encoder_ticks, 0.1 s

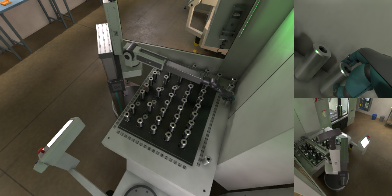R joints 38 84 324 -11 -25 12, 823 -601 59, 28 -26 -92, 68 -63 38, 49, tips 16 23 122, 25 92 122, 6 83 123, -8 29 69, -16 31 60. Torso joints 623. Base. Camera -73 -1179 1216, 13 55 -83, 97 -23 0
2477,3006,324,1928,1762,2185,49,16,23,122,25,92,122,6,83,123,-8,29,69,-16,31,60,623,0,0,2048

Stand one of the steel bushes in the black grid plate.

2477,3014,320,1951,1704,2164,31,18,42,115,22,74,123,6,72,121,-8,28,66,-16,31,59,623,0,0,2048
